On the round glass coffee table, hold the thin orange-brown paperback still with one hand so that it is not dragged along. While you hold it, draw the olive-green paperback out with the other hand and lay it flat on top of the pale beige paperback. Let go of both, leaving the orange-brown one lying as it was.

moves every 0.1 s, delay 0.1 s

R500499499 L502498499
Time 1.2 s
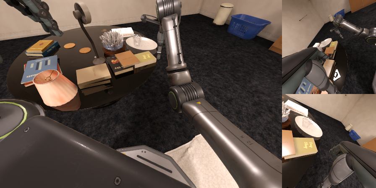C550 R530581399500600500538500593114t518487647i525624648m505625649r485625645l467623622e543582315 L438528311500600500462500407114t518513647i525376648m505376649r485375645l467377622e350507295

Rt508504502i500504499m500501500
Rt544531501i502518492m500511498r500505499l500501500
Rt568567484i504534480m500527495r498514495l497505497
Rt558596460i506539471m500541486r496535482l492512492
Rt511601444i505527477m501542476r495538476l488519484
Rt478572457m501522485r497523485l489519481
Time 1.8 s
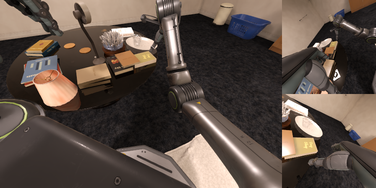C550 R530581399500600500538500593061t593587611i531663625m505668635r481659628l459635614e542582315 L438528311500600500462500407114t518513647i525376648m505376649r485375645l467377622e350507295

Rt480533479i501506493m500512489r498511489l494511488
Rt488511493i500505495m500506493r499506494l498504495
Rt493504498l499501499 Lt503503500i500496499m500496500r500496499l499498499
Lt501514495i502492497m500484496r498484494l497495497
Ri501503496 Lt500517493i502493497m500484496r498484494l495496497
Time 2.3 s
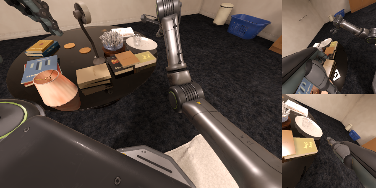C550 R530581399500600500538500593034t568623589i531668619m505682621r479672616l452646602e542582315 L438528311500600500462500407114t519514647i525375648m505373649r485372644l466376622e350507295

Ri501503496l500501498 Lt499513494i502493497m500487497r498487495l496496497
Li501492496m500493499l497496497
Li501489494m500494499l498495497
Rl500501499 Li501489494
Rl500502498 Li501488492l498495497
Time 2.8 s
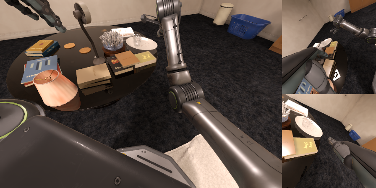C550 R530581399500600500538500593034t566624589i532668619m505682621r479672616l453645603e542582315 L438528311500600500462500407114t519530640i528360641m505354645r483356638l462372619e350507295

Rl500502497 Li501488492m500499500l499495496
Rl499502497 Li501491494l499495496
Ri500503496 Ll498495495
Rl499502498 Ll498495495
Ll498494494
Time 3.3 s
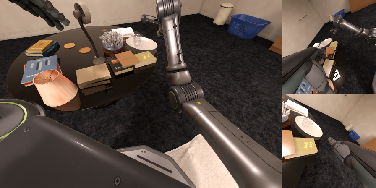C550 R530581399500600500538500593034t566624589i532669618m505682621r479672616l452646602e542582315 L438528311500600500462500407114t519530640i529346632m505352645r483356638l459364612e350507295

Ri500504495l500502498 Ll498493493
Ll498495495
hold
hold
R501500500500498501500i501503497 L504499503
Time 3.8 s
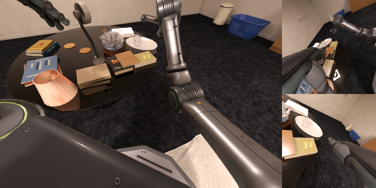C550 R530581399500600500537500593035t566624589i531671616m505682621r479672616l452647601e542582315 L438528311500600500462500407114t519530640i529346632m505352645r483356638l456357605e350507295

R501501500498495503500 L508499511499501498500e505505521
R502503501497490505500 L514500524499502497500e512512544
R502505501495486508500i500498502 L521500536498503495500e520520567
R502507502494482510500 L525501544497504494500e525526571
R502507501494481511500 L527501548497504493500e528531570
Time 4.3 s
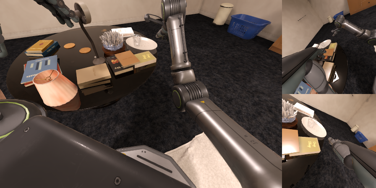C551 R531582399493600494524507597035t566624589i532671615m505682621r479672616l453647601e549581315 L444528322505600497459500409114t519530640i529346632m505352645r483356638l456357605e355512313

R501507501494480511500 L528502550497503493500e531536567
R501507500494480511500 L529503552498503492500e533539563
R501508500495479512500 L529503553498503492500e535541558
R500509499496479512500 L530504554498502492500
R499510499497479512500 L530505555498502492500
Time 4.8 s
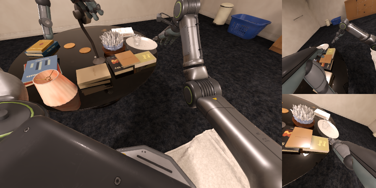C550 R530586400482597482491517598035t566624589i532671615m505682621r479672616l453647601e560580318 L456529344516598492455500411114t519530640i529346632m505352645r483356638l456357605e369528339

R498511498498479511500 L531506556498501492500
R496512497499478510500 L532507557498501492500
R496512496500478510500 L533508558498500493500
R494513495502478510500 L534510559498500493500
R494514495503479510500 L534511559498499493500
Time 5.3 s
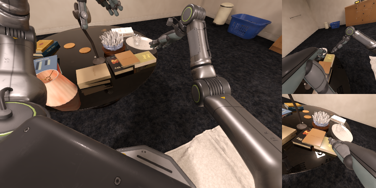C550 R527592398476593473458515590035t566624589i532671615m505682621r479672616l453647601e566579318 L469533368526595487454500411114t519530640i529346632m505352645r483356638l456357605e389547357

R492515493505479509500 L533513558498497494500
R491516493506479509500 L533515557499496495500
R490516492508479509500 L532517556499495496500
R491517492509480509500 L532519554500494496500
R490516491510480509500 L531522552500493497500
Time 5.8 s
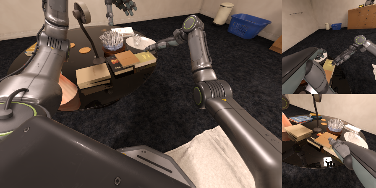C550 R524599396473592473431500573035t566624589i532671615m505682621r479672616l453647601e568583317 L483539393534593484458500409114t519530640i529346632m505352645r483356638l456357605e410561366

R490517491510481509500 L530524549500491499500
R490517491511481509500 L529527547500490501500
R490517491512482508500 L528529544501488502500
R490518491513483508500 L527532542501487503500
R489518491514483509500 L526534540501486504500
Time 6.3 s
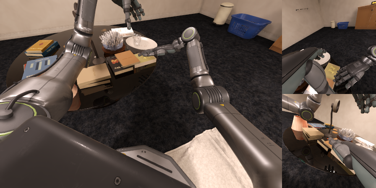C550 R519606392468593481415481549035t566624589i532671615m505682621r479672616l453647601e568589315 L495551413536592488471499404114t519530640i529346632m505352645r483356638l456357605e429572368

R489518492515484509500 L526536539501485506500
R489518492515484509500 L526537537501484507500
R488517494516486508500 L526539536501483509500
R487516495517487507500 L525541534500482510500
R486515498517489506500 L525543532500481511500
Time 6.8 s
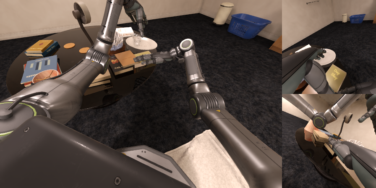C550 R513615390459591495410460520035t566624589i532671615m505682621r479672616l453647601e566595312 L506569431528596494496495400114t519530640i529346632m505352645r483356638l456357605e450580367

R486513501517491505500 L524545530501481512500
R485509509515495502500 L524547527502481514500
R484504517512499499500 L524551524503481515500
R484500525506504496500 L521552518503483514500
R485499531500509494500 L517553511504485512500
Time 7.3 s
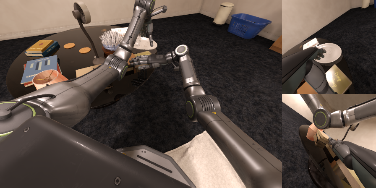C550 R507618396457590508410457508035t566624589i532671615m505682621r479672616l453647601e562594312 L515589441512599499521497402114t519530640i529346632m505352645r483356638l456357605e471585361

R490502527498510494500 L511546505504490509500
R495508517498508495500 L506536501
R499509506 L502521500
R500506500 L500510499501499501500
R500502499
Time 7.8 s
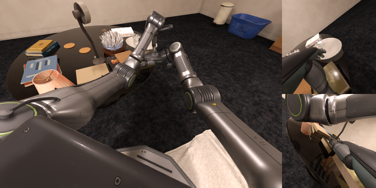C550 R504621403464593510409462518035t566624589i532671615m505682621r479672616l453647601e559587315 L517603443504600503529502404114t519530640i529346632m505352645r483356638l456357605e478593356

hold
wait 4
R500498497 L500497499
R500497497
hold
hold
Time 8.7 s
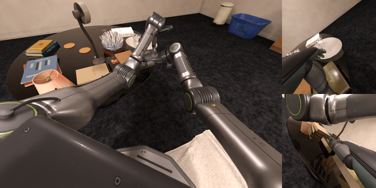C550 R504621403464593510409462518035t566624589i532671615m505682621r479672616l453647601e559588315 L517603443504600503530502405114t519530640i529346632m505352645r483356638l456357605e478593356

hold
R501499498
R501503498
R501506498
R500506499
R500504499
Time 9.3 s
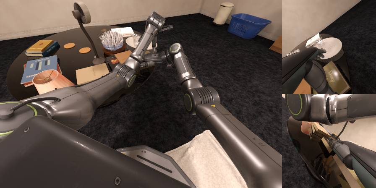C550 R504623403464593510409462518035t566624589i532671615m505682621r479672616l453647601e559588315 L517603443504600503530502405114t519530640i529346632m505352645r483356638l456357605e478593356

hold
R500501498
hold
R500501498
hold
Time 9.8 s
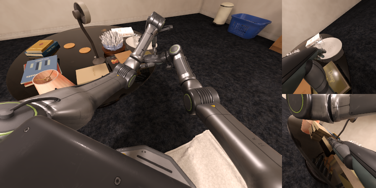C550 R504624403464593510409462518035t566624589i532671615m505682621r479672616l453647601e559588315 L517603443504600503530502405114t519530640i529346632m505352645r483356638l456357605e478593356

R500500499
hold
hold
hold
R501499498
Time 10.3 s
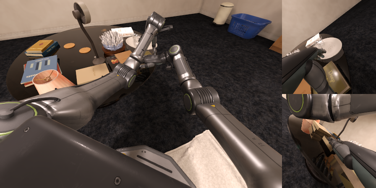C550 R504624403464593510409462518035t566624589i532671615m505682621r479672616l453647601e559588315 L517603443504600503530502405114t519530640i529346632m505352645r483356638l456357605e478593356

R501501498
R500502498
R500502499
R500502499
hold
Rm500499502
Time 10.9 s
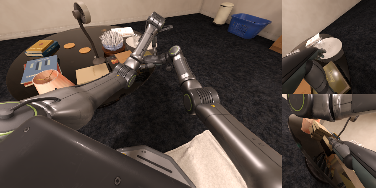C550 R504625403464593510409462518035t566624589i532671615m505683620r479672616l453647601e559588315 L517603443504600503530502405114t519530640i529346632m505352645r483356638l456357605e478593356

R500500498
hold
R500500498m500499501
hold
Rm500499502
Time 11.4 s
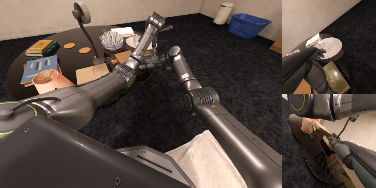C550 R504626403463592510409462518036t566624589i532671615m505683620r479673616l453647601e559589315 L517603443504600503530502405114t519530640i529346632m505352645r483356638l456357605e478593356

hold
Rr500501498
hold
R500500499m500498502r500499500 L498501498
Rr500499501 L495507496501500499500
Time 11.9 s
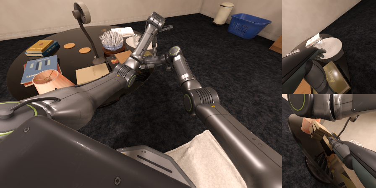C550 R504626403463592510409462518036t566624589i532671615m505684620r479673615l453647601e559589315 L517603443504600503530502405114t519530640i529346632m505352645r483356638l456357605e478593356

R500501499 L491514494
Rm500499502 L488518493501500498500
Rm500498502 L487520493501500498500
Rm500497503 L487521493
R500501498 L490521494501500499500
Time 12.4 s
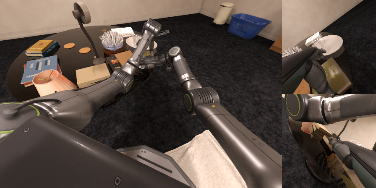C550 R504626403463592510409462518036t566624589i532671615m505684620r479673615l453647601e559589315 L512612440506600505530503405114t519530640i529346632m505352645r483356638l456357605e473602353

L494520496
Rm500496504r500499501 L498515497
L500508499
Rm500496505r500499502
R501502499m500496505r500499502
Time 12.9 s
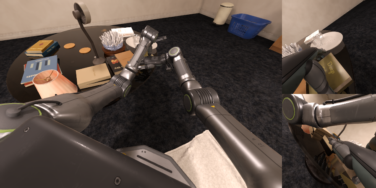C550 R504626403463592511410461518036t566624589i532671615m505684619r479673615l453647601e559589315 L511616440507600506530503405114t519530640i529346632m505352645r483356638l456357605e471606351

hold
hold
Rm500495506r500499501
Lt500494503i499506504m500510503r502510504
Rm500494506 Lt499483507m500517505r502516507
Rm500494507r500498502 Lt498479506m500517505r500516506
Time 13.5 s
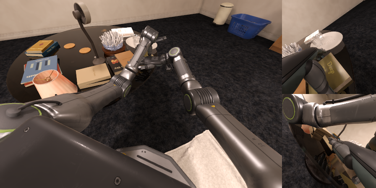C550 R504626403462592511410461518036t566624589i532671615m505684620r479673615l453647601e559589315 L511616440507600506530503405114t518523643i528350635m505362648r484365642l456357605e471606351

R500502498m500494507 Lt496473506m500517503r500517505
Lt496471505m500517502r500517504
Rm500493507 Lt505471506m499517502r500517503
Lt509473505m499517502r500517503
Lt514475505
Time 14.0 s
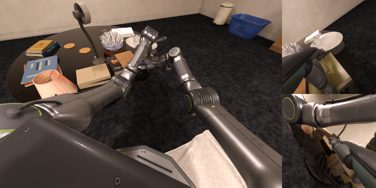C550 R504626403462592511410461518035t566624589i532671615m505683620r479672616l453647601e559589315 L511616440507600506529504404114t523509647i528351636m503370650r482374645l456357605e471606351

Lt502477504m501518502
Lt485478503m502517502r502514503
Rm500493507 Lt476478502m503517502r503513503
R501502499
Rm501493508
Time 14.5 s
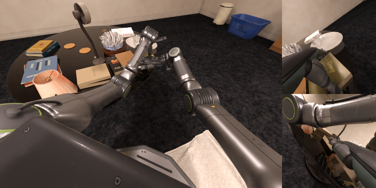C550 R504626403462592511410460518035t566624589i532671615m505683621r479672616l453647601e559589315 L511616440506600506530504405114t518509647i528351636m502370650r482374645l456357605e471606351

Rm501492509
R501502498
Rm500493508
Rr500500501
hold
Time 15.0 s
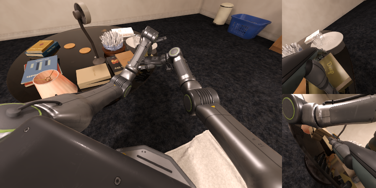C550 R504626403462592511410460518035t566624589i532671615m505683621r479672616l453647601e559589315 L511616440506600506530504405114t514510646i528351636m503370650r483373645l456357605e471606351

Rm501493508 L503500499
Rr499500500 L510500501
Rm501493508r500499501 L518500502
Rm501492508 L524500503
Rr500500499 L527499503
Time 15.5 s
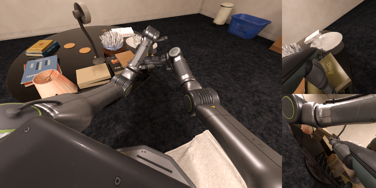C550 R504626403462592511410460518035t566624589i532671615m505683621r479672616l453647601e559589315 L515616441506600506530504405114t510511646i528351636m503370649r482373645l456357605e475604351

Rm501493507 L527499504
L526499504
L524499503
Rr500500501 L519499502
hold
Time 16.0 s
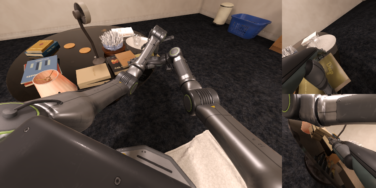C550 R504626403462592511410460518035t566624589i532671615m505683621r479673615l453647601e559589315 L525616442506600506530504405114t510511646i528351636m503370650r483373645l456357605e482599351

Rm500492508
Rr500501499 L502499499
Rr500501498 L501499499
hold
Rr500501498
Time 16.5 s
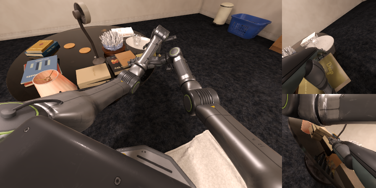C550 R504626403462592511410460518035t566624589i532671615m505682621r479672617l453647601e559589315 L526616443506600506530504405114t510511646i528351636m503370650r483373645l456357605e483599351

Rr500501499
Lt515517496m500487497r498486495
Rr500501498 Lm500483495r498484494
Rm501492508r500503496 Lt516515495m500483494r497484493
Rr500501499 Lt505506497m500493497r500494497
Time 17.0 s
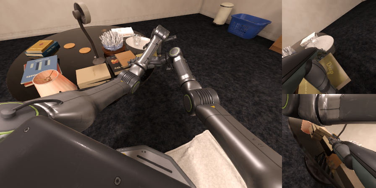C550 R504626403462592511410460518035t566624589i532671615m505682621r479673616l453647601e559589315 L526616443506600506530503405114t525526642i528351636m503355645r481358639l456357605e483598351

Rm501492509 Lt497501499m501502501r502501500
Rr500502497 Lt493500500m501505502r503504502
Lt494500500
hold
Rm500492509
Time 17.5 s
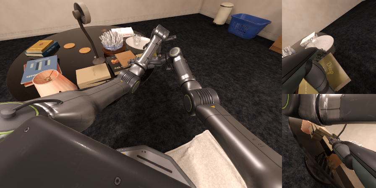C550 R504626403462592511410460518035t566624589i532671615m505683621r479672616l453647601e559589315 L526616443507600505530503405114t519527641i528351636m504358646r483360640l456357605e483598351

Lt499500500
Rr500502497
Rm500493508
Rm500492508
Rr500501499
hold
Rm501492508
Rr500502497
L501500499
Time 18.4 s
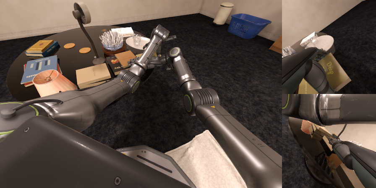C550 R504626403462592511410460518035t566624589i532671615m505683621r479673615l453647601e559589315 L526616443507600505530503405114t519527641i528351636m504358646r483360640l456357605e483598351

hold
hold
Rr500499500
Rr500495505
Rr499500499
Rr499501497 L499499499
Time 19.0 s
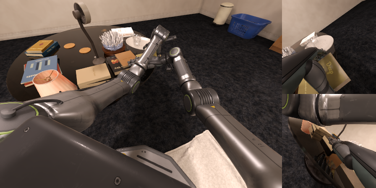C550 R504626403462592511410460517035t566624589i532671615m505681622r479670619l453647601e559589315 L526616442507600505530503405114t519527641i528351636m504358646r483360640l456357605e483598351

Rr499502496 L495498498500500502500
R501503498m500494507r500502496 L490497496499500504500
R501502498r500502495 L486498495498500505500
Rr499502495 L485500494498500505500
Rm501494507r499501495 L486501494498499505500
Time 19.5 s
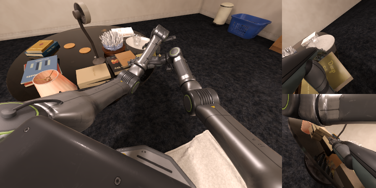C550 R504626403462592511410460518035t566624589i532671615m505683621r479672615l453647601e559589314 L522616441502600504530503405114t519527641i528351636m504358646r483360640l456357605e481599351

Rm501494506r500501500 L488502495498500505500
Rm501495505r501500502 L492501496498500504500
Rr501499503
Rm500493507
hold
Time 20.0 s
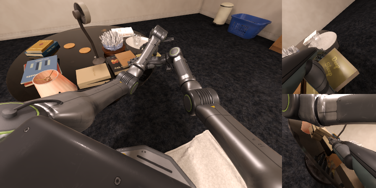C550 R504626403462592511410461518035t566624589i532671615m505683621r479673615l453647601e559589315 L519617440497600502530502405114t519527641i528351636m504358646r483360640l456357605e481600351

R500502499
hold
hold
R501502498
hold
Rm500493508
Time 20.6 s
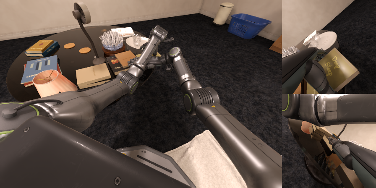C550 R504626403462592511410460518035t566624589i532671615m505683621r479673615l453647601e559589315 L519617440497600501530502405114t519527641i528351636m504358646r483360640l456357605e481600351

hold
Lt499490504m500516504r502512504
Lt498482506m500517505r501516506
Rm500492508 Lt496476507m500517504r500517505
Lt496470506m500503499r500517504
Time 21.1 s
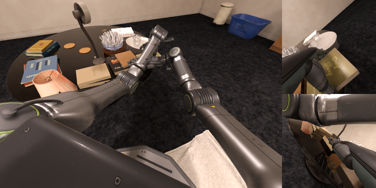C550 R504626403462592511410460518035t566624589i532671615m505683621r479673615l453647601e559589315 L519617440497600502530502405114t517515646i528351636m504371650r484373645l456357605e481600351

Lt493465505m500513501r499517503
Lt496466505m501515502
Lt498469505m502517503r500518504
Lt499471505r501519504
Lt498471505
Lt495470504
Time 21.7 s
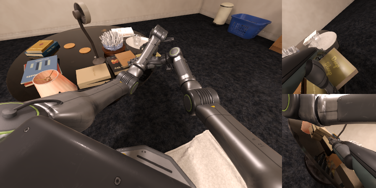C550 R504626403462592511410460518035t566624589i532671615m505683621r479673615l453647601e559589315 L519617440497600501529502404114t516511647i528351636m503369649r482372645l456357605e481600351

hold
hold
L503495501
L507491503
Rm500492509 L511487505
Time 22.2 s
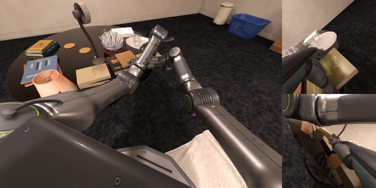C550 R504626403462592511410460518035t566624589i532671615m505683621r479673615l453647601e559589315 L519617440497600501530502405114t516509647i528351636m503369649r482372645l456357605e481599352

Rm500492509 L513483506
L514479508501501500500
L514475510501503500500
L511470512501507500500
L507465513501512501500
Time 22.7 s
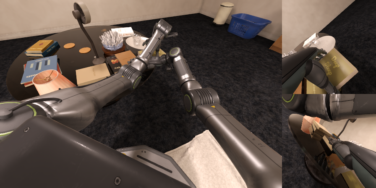C550 R504626403462592511410460518035t566624589i532671615m505683621r479673615l453647601e559589314 L525608444497600502525502403114t516509647i528351636m503369649r482372645l456357605e485590354

L500461511500516501500
L494459507500519500500
L487458501500521500500
L482459497500522500500
L478460493500522500500
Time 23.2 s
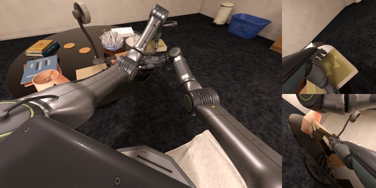C550 R504626403462592511410460518035t566624589i532671615m505683621r479673615l453647601e559589314 L521592446497600502497502400114t516509647i528351636m503369649r482372645l456357605e478583360

Rm500491509 L475461489500522500500
L472462486500522500500
L470463483500522500500
L468463481499522500500
L466463479499522500500
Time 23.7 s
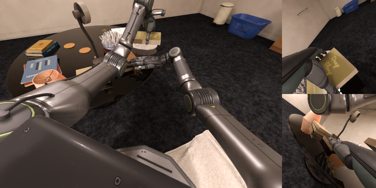C550 R504626403462592511410460518035t566624589i532671615m505682621r479673615l453647601e559589314 L509577440498600503465502406114t516509647i528351636m503369649r482372645l456357605e463580365

L464463476499522500500
L462463474499522500500
L460464471499522500500
L459464469499521499500
Rm500492508 L458466466499519499500
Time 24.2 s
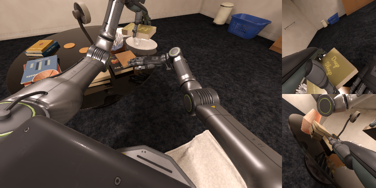C550 R504626403462592511410460518035t566624589i532671615m505682621r479673615l453647601e559589314 L493563429499600504437503422114t516509647i528351636m503369649r482372645l456357605e443574369

L458468465499518499500
L458471462499516499500
L459473461500513499500
L460475458499510499500
L461479456
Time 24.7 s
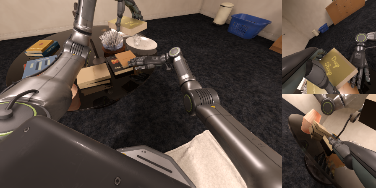C550 R504626403462592511410460518035t566624589i532671615m505682621r479673615l453647601e559589314 L477552413502600505423504437114t516509647i528351636m503369649r482372645l456357605e420567367

L461485454498501500500
Rm500492509 L462491452499497501500
L463500451498492501500
L465508451498488501500
L466517455498483501500
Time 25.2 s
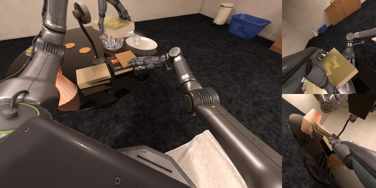C550 R504626403462592511410460518035t566624589i532671615m505683621r479673615l453647601e560589314 L463550395501600504427504432114t516509647i528351636m503369649r482372645l456357605e394563359

L468524460499480501500
L469529467499479500500
L470532473499478500500
L469534481499478500500
L469535487499478500500
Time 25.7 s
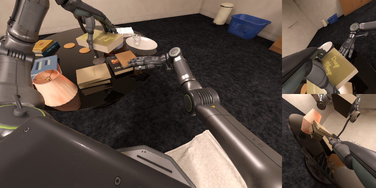C550 R504626403462592511410460518035t566624589i532671615m505683621r479673615l453647601e560589315 L448565381499600503453503412114t516509647i528351636m503369649r482372645l456357605e370560342

L468536493499478500500
L468537497500478500500
L468538501500479500500
L469539503501481500500
L472537504500484501500
